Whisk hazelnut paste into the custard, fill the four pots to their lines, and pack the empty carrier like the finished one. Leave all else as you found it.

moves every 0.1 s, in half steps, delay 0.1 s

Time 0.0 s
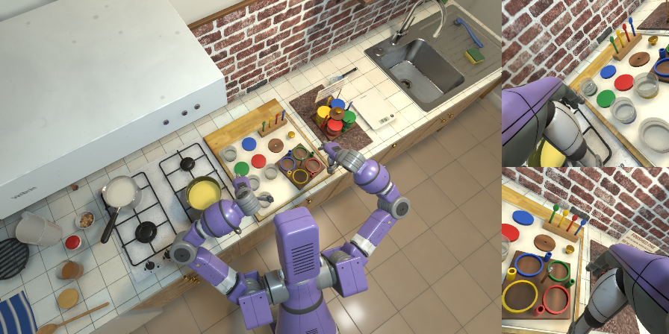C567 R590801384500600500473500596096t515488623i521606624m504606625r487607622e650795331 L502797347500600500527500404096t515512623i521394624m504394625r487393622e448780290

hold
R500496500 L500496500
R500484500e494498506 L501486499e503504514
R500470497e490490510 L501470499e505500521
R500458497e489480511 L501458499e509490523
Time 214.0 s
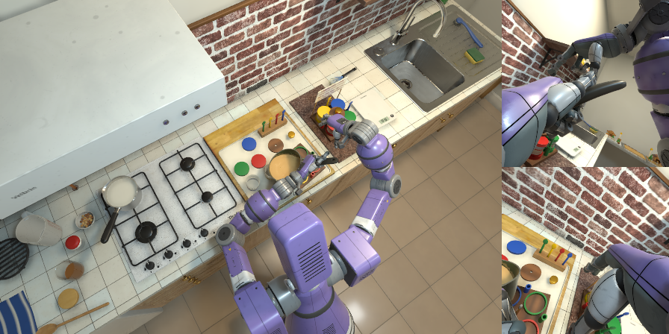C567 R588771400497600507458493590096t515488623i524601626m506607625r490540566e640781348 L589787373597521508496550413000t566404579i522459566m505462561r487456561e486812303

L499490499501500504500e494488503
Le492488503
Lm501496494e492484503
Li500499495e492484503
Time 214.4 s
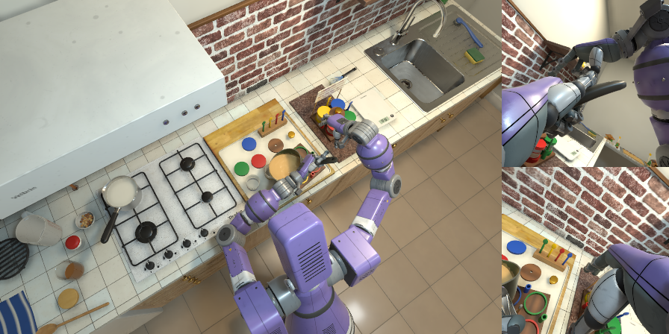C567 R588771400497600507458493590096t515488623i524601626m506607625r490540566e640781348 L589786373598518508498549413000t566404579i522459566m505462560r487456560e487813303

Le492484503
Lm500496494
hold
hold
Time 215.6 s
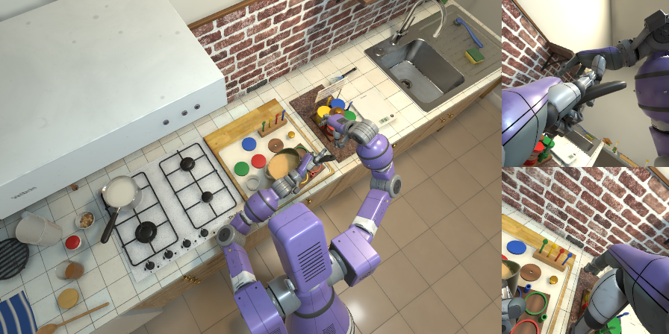C567 R588771400497600507458493590096t515488623i524601626m506607625r490540566e640781348 L587783374599514508501548412000t566404579i522459566m505463560r487456560e487813303

Le492484503
Le492486503
hold
hold
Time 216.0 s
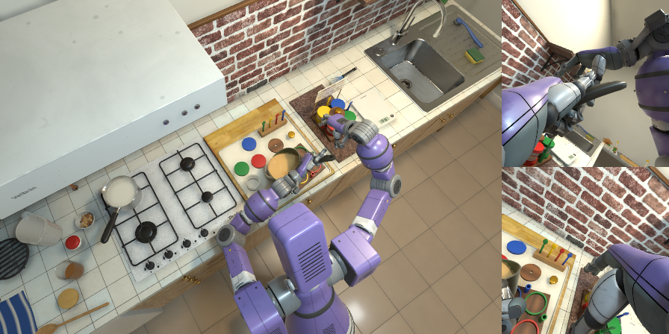C567 R588771400497600507458493590096t515488623i524601626m506607625r490540566e640781348 L587783374599514508501548412000t566404579i522459566m505463560r487456560e487813303

hold
L499494499502500507500
L497490500500500506500
hold
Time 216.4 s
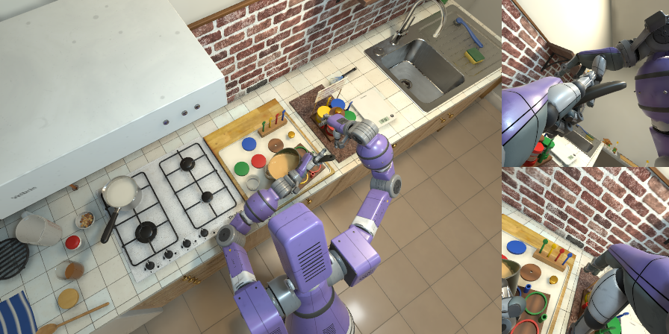C567 R588771400497600507458493590096t515488623i524601626m506607625r490540566e640781348 L587782374599513508501548412000t566404579i522459566m505463560r487456560e487813303

hold
hold
L499496499e496494501
L499494499502500507500e493492502
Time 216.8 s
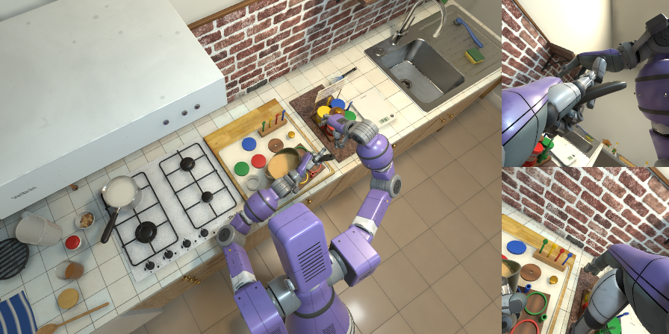C567 R588771400497600507458493590096t515488623i524601626m506607625r490540566e640781348 L587782374599513508501547412000t566404579i522459566m505463560r487456560e487813303

L499494499e492488503
L499494499502500507500e492486503
Le492486503
Le492486503
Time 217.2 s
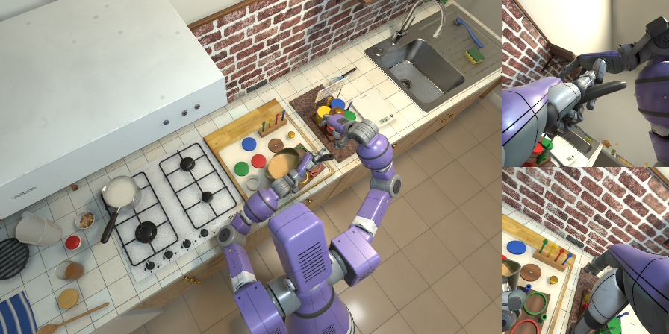C567 R588771400497600507458493590096t515488623i524601626m506607625r490540566e640781348 L586781374599512508502547412000t566404579i522459566m505463560r487456560e487814302

Le492486503
Le493488504
Le493488504
Le493486504
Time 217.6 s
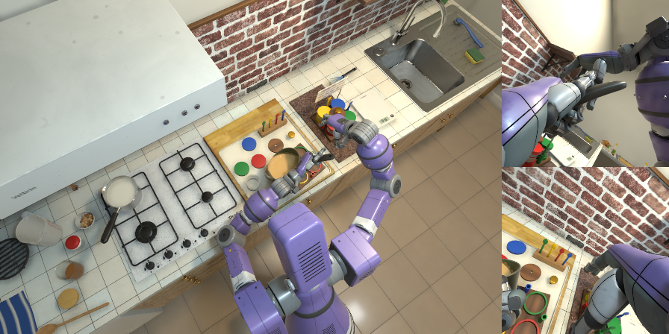C567 R588771400497600507458493590096t515488623i524601626m506607625r490540566e640781348 L586782374599512508502547412000t566404579i522459566m505463560r487456560e487814302

Le492484503
L500494500502500507500e490484504
L497494500500500506500e490484504
Le490484504
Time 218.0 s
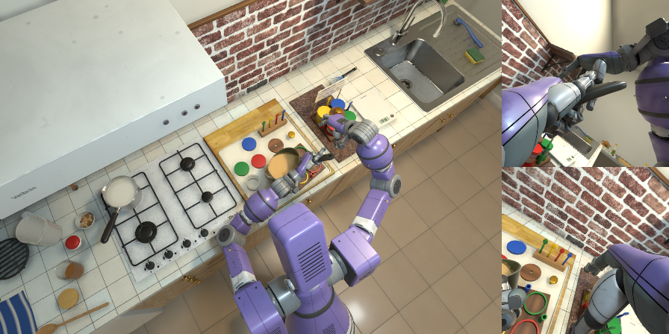C567 R588771400497600507458493590096t515488623i524601626m506607625r490540566e640781348 L586781374599511508502547412000t566404579i522459566m505463560r487456560e487814302

Le492486503
Le493486504
Le493486504
Le493486504
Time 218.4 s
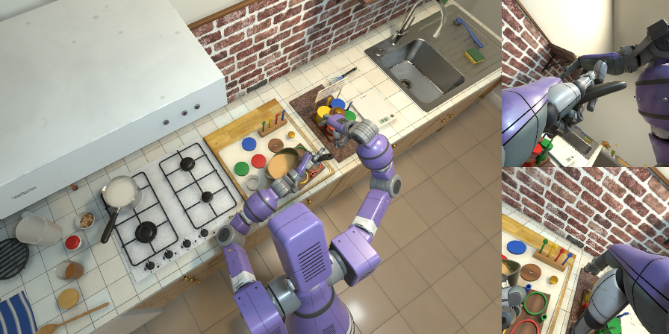C567 R588771400497600507458493590096t515488623i524601626m506607625r490540566e640781348 L586781374599510508502547412000t566404579i522459566m505463560r487456560e487813302

L500496500e493486504
Le493486504
Le492486503
Le492486503
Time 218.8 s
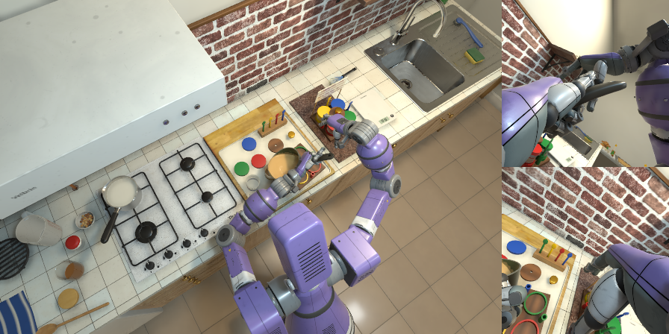C567 R588771400497600507458493590096t515488623i524601626m506607625r490540566e640781348 L586781374599510508502547412000t566404579i522459566m505463560r487456560e487813303

L501494499e493486504
L500494500502500507500e493486504
Le494486503
L500496500e494486503
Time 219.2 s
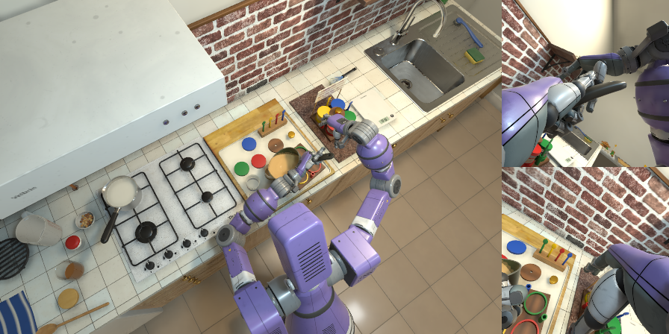C567 R588771400497600507458493590096t515488623i524601626m506607625r490540566e640781348 L586780374599510508502547412000t566404579i522459566m505463560r487456560e487813303

L501496499e493486504
Le493486504
Le492486503
hold
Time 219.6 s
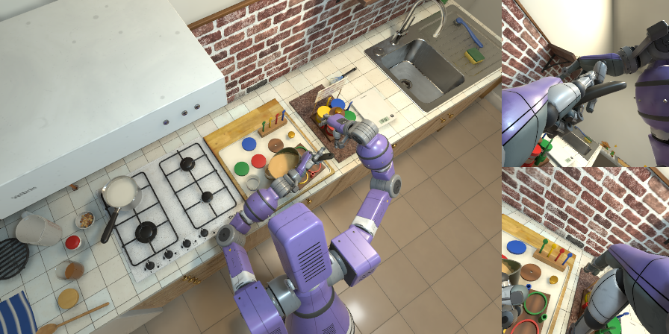C567 R588771400497600507458493590096t515488623i524601626m506607625r490540566e640781348 L586780374599510508502547412000t566404579i522459566m505463560r487456560e487813303

hold
hold
L499494499500500506500
L497492500
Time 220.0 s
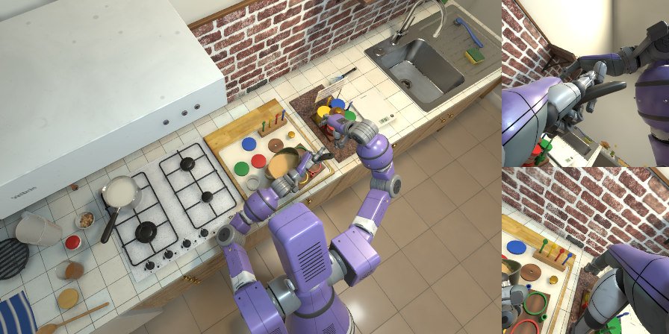C567 R588771400497600507458493590096t515488623i524601626m506607625r490540566e640781348 L586780374599510508502547412000t566404579i522459566m505463560r487456560e487813303

hold
hold
hold
hold
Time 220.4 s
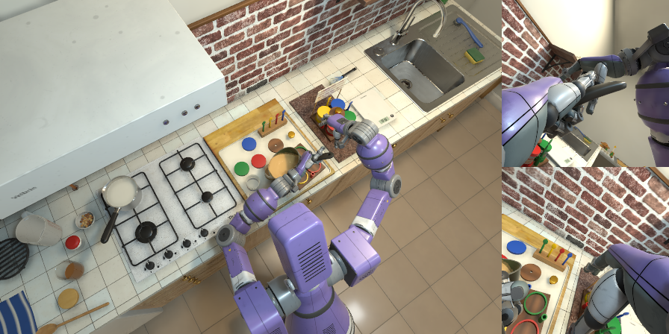C567 R588771400497600507458493590096t515488623i524601626m506607625r490540566e640781348 L586780375599509508503546411000t566405579i522459566m505463560r487456560e487813303

L500496500502500507500e496494501
Le496494501
Le493490502
Le492486503
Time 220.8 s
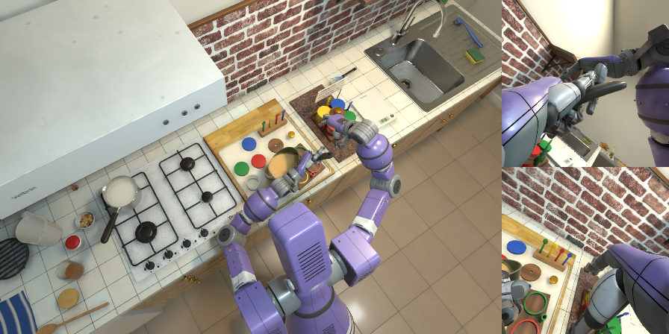C567 R588771400497600507458493590096t515488623i524601626m506607625r490540566e640781348 L586779375599509508503546411000t566404579i522459566m505463560r487456560e487814303

Le492488503
L499498499e492488503
Le492488503
Le493488502
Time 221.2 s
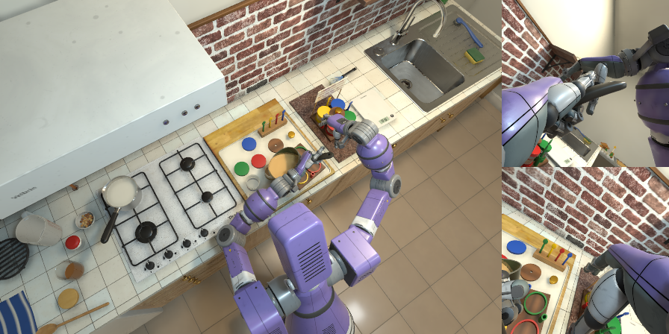C567 R588771400497600507458493590096t515488623i524601626m506607625r490540566e640781348 L586779375599509508503546411000t566405579i522459566m505463560r487456560e487814303

hold
hold
L501498499
L501498499
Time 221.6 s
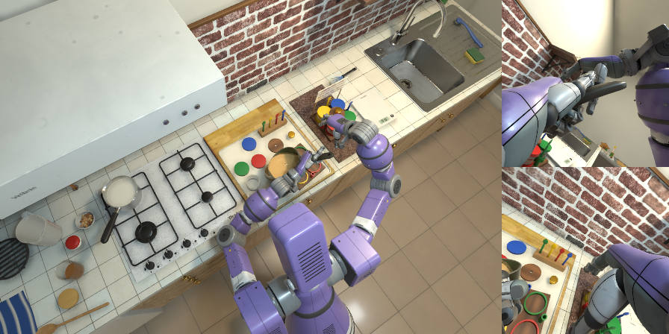C567 R588771400497600507458493590096t515488623i524601626m506607625r490540566e640781348 L586779375599509508503546411000t566405579i522459566m505463560r487456560e487813302

hold
hold
hold
hold
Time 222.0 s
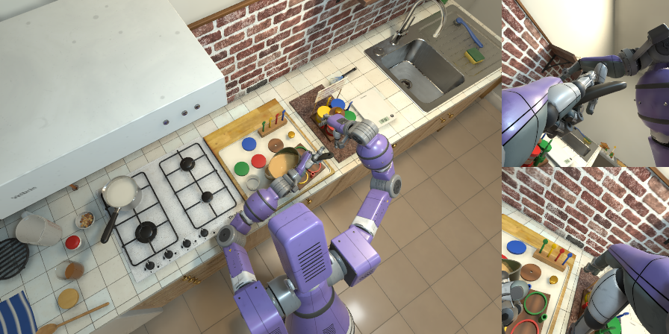C567 R588771400497600507458493590096t515488623i524601626m506607625r490540566e640781348 L586780375599509508503546411000t566405579i522459566m505463560r487456560e487814302

hold
hold
hold
hold
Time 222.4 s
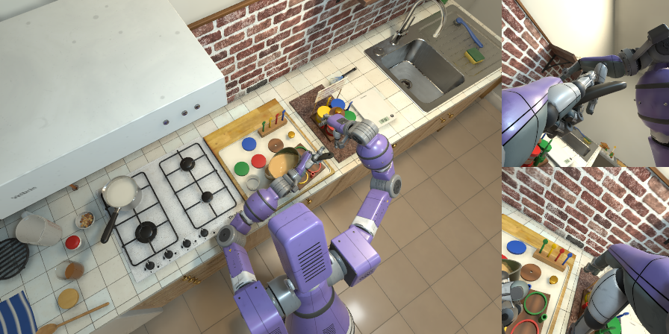C567 R588771400497600507458493590096t515488623i524601626m506607625r490540566e640781348 L586780375599509508503546411000t566405579i522459566m505463560r487456560e487814302

hold
hold
hold
hold
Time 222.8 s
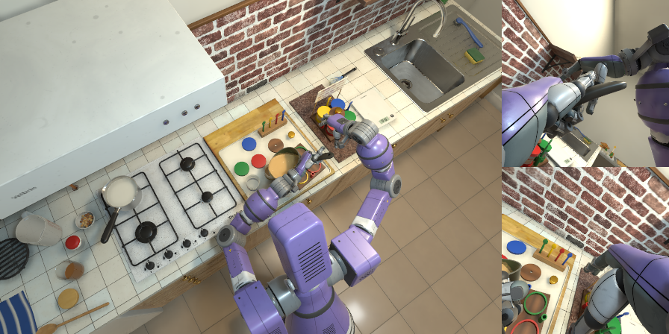C567 R588771400497600507458493590096t515488623i524601626m506607625r490540566e640781348 L586780375599509508503546411000t566405579i522459566m505463560r487456560e487814302

L501500499
L510514496504500515500e497492503
L520528491506500523500e496488504
L518524493505500521500e493482507
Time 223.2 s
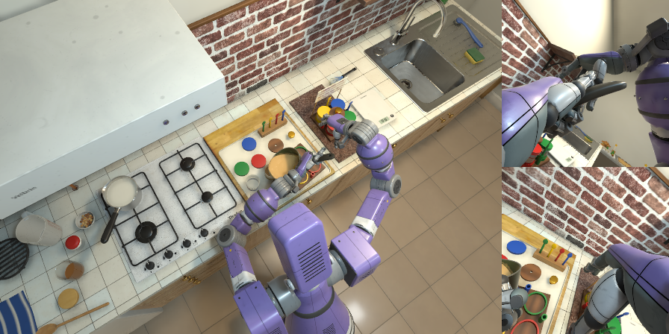C567 R588771400497600507458493590096t515488623i524601626m506607625r490540566e640781348 L587782374599512508501548412000t566405579i522459566m505463560r487456560e488814302

L510512496504500515500e492482506
Le492484506
L501498499502500510500e492484503
Le493484504
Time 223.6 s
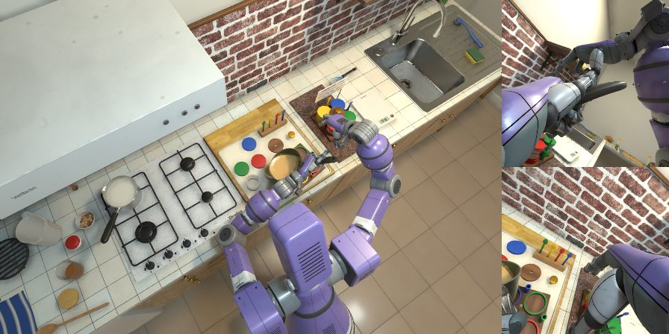C567 R588771400497600507458493590096t515488623i524601626m506607625r490540566e640781348 L589785373598517509499549413000t566405579i522459566m505463560r487456560e488813303

Le493486504
Le492488503
Le492486503
Le492486503
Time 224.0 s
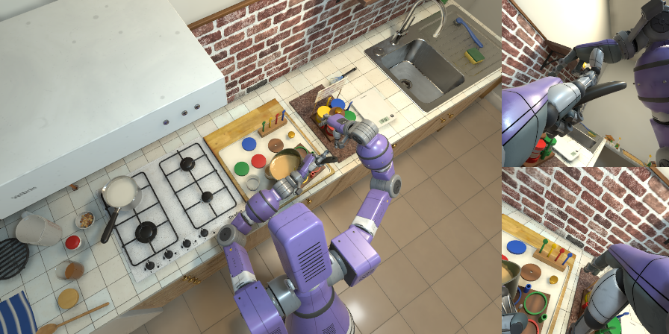C567 R588771400497600507458493590096t515488623i524601626m506607625r490540566e640781348 L589785373598517508499549413000t566404579i522459566m505463560r487456560e488813303

Le492486503
Le492488503
Le492486503
Le492488503
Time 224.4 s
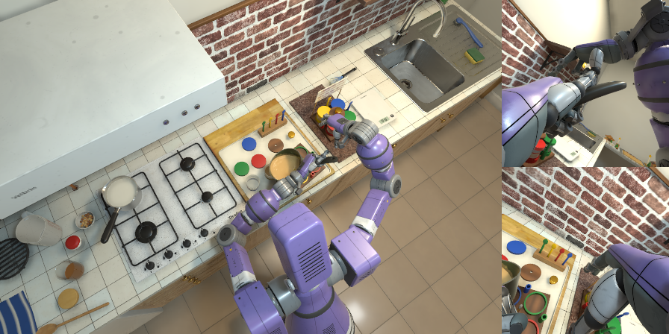C567 R588771400497600507458493590096t515488623i524601626m506607625r490540566e640781348 L589785373598517508499549413000t566405579i522459566m505463560r487456560e488813303

Le492486503
Le492488503
Le492486503
Le492486503
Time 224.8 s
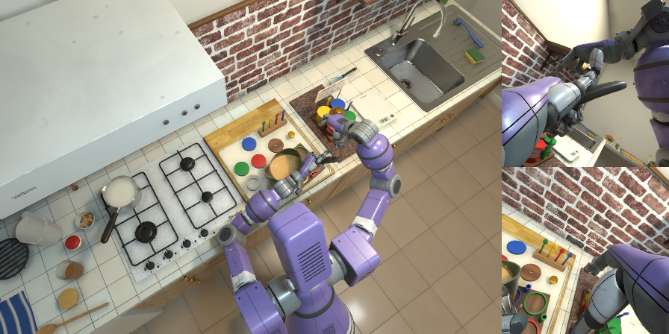C567 R588771400497600507458493590096t515488623i524601626m506607625r490540566e640781348 L589785373598517509499549413000t566405579i522459566m505463560r487456560e488813303

Le492486503
Le492488503
Le492488503
Le492486503
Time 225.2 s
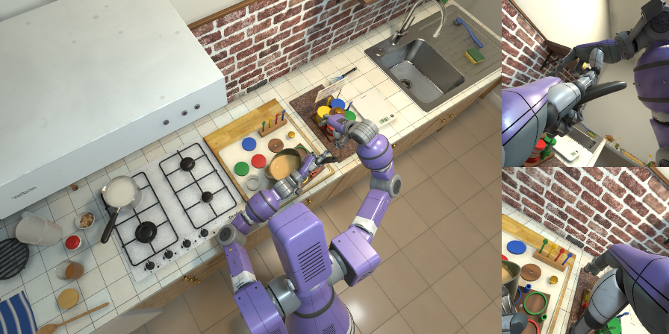C567 R588771400497600507458493590096t515488623i524601626m506607625r490540566e640781348 L589785373598517508499549413000t566404579i522459566m505463560r487456560e488813303

Le492486503
Le492486503
Le493488502
Le493486502
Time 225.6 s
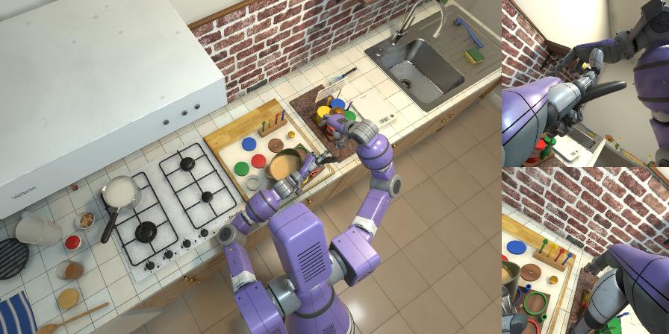C567 R588771400497600507458493590096t515488623i524601626m506607625r490540566e640781348 L589785373598517508499549413000t566405579i522459566m505463560r487456560e488813303

Le492486503
Le492488503
Le492488503
Le492486503
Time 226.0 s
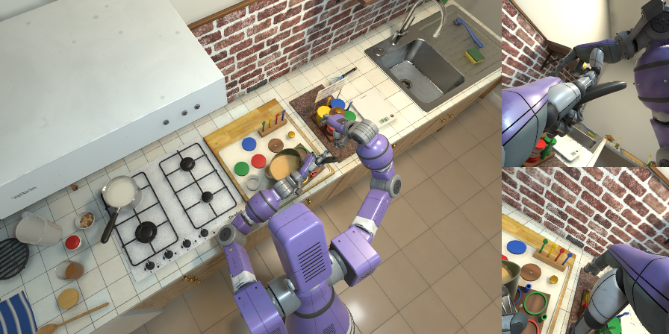C567 R588771400497600507458493590096t515488623i524601626m506607625r490540566e640781348 L589785373598517509499549413000t566405579i522459566m505463560r487456560e488813303

Le492486503
Le492488503
Le492488503
Le492486503
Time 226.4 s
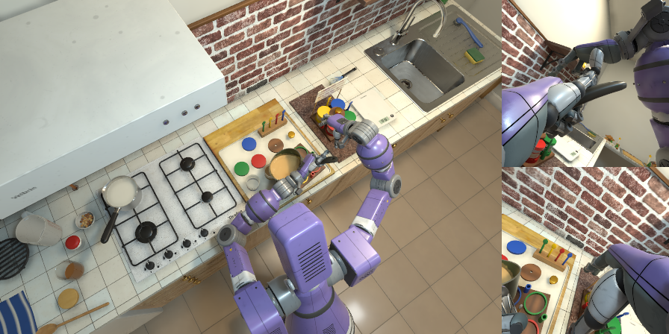C567 R588771400497600507458493590096t515488623i524601626m506607625r490540566e640781348 L589785373598517508499549413000t566405579i522459566m505463560r487456560e488813303

Le492486503
Le492486503
Le492488503
Le492486503
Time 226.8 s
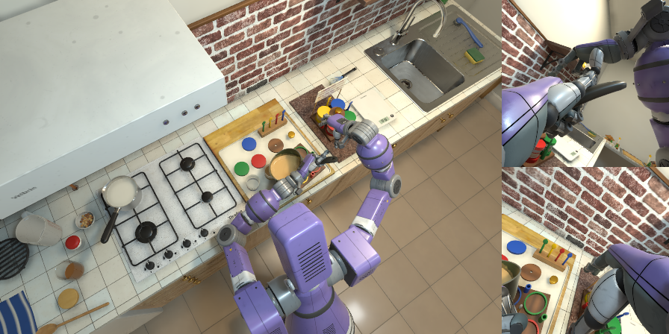C567 R588771400497600507458493590096t515488623i524601626m506607625r490540566e640781348 L589785373598517508499549413000t566404579i522459566m505463560r487456560e488813303

Le492488503
Le492488503
Le492488503
Le493486502
